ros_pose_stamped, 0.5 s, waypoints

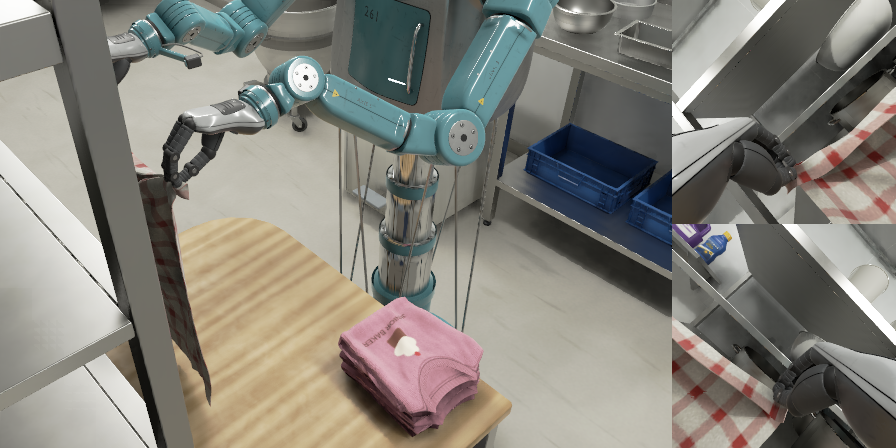R 678 -141 1296, 64 0 -77, 77 0 64, 0, tips 15 47 122, 20 54 124, 4 55 124. L 677 149 1296, 64 1 -77, -77 0 -64, 0, tips 16 -42 123, 22 -57 125, 4 -56 125. Base. Camera 1049 893 1848, -52 -58 -62, -74 67 0
right_pose: {position: {x: 0.6782, y: -0.1411, z: 1.2963}, orientation: {x: 0.664, y: 0.666, z: 0.240, w: 0.242}}
right_gripper: {position: 0.0000}
right_thumb: {thumb_x: 0.0151, thumb_y: 0.0466, thumb_z: 0.1216}
right_index: {index_x: 0.0202, index_y: 0.0536, index_z: 0.1244}
right_middle: {middle_x: 0.0040, middle_y: 0.0550, middle_z: 0.1244}
left_pose: {position: {x: 0.6767, y: 0.1490, z: 1.2956}, orientation: {x: -0.667, y: 0.663, z: -0.239, w: 0.242}}
left_gripper: {position: 0.0000}
left_thumb: {thumb_x: 0.0165, thumb_y: -0.0424, thumb_z: 0.1226}
left_index: {index_x: 0.0225, index_y: -0.0569, index_z: 0.1248}
left_middle: {middle_x: 0.0042, middle_y: -0.0558, middle_z: 0.1246}
base: {forward: 0.0000, left: 0.0000, turn_left: 0.000}

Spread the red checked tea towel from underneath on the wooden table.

right_pose: {position: {x: 0.7156, y: -0.1402, z: 1.2891}, orientation: {x: 0.660, y: 0.664, z: 0.250, w: 0.248}}
right_thumb: {thumb_x: 0.0181, thumb_y: 0.0636, thumb_z: 0.1132}
right_index: {index_x: 0.0198, index_y: 0.0392, index_z: 0.1179}
right_middle: {middle_x: 0.0046, middle_y: 0.0480, middle_z: 0.1210}
left_pose: {position: {x: 0.7141, y: 0.1495, z: 1.2886}, orientation: {x: -0.661, y: 0.662, z: -0.250, w: 0.250}}
left_thumb: {thumb_x: 0.0183, thumb_y: -0.0638, thumb_z: 0.1124}
left_index: {index_x: 0.0198, index_y: -0.0415, index_z: 0.1184}
left_middle: {middle_x: 0.0043, middle_y: -0.0485, middle_z: 0.1207}
base: {forward: -0.0001, left: 0.0000, turn_left: 0.000}
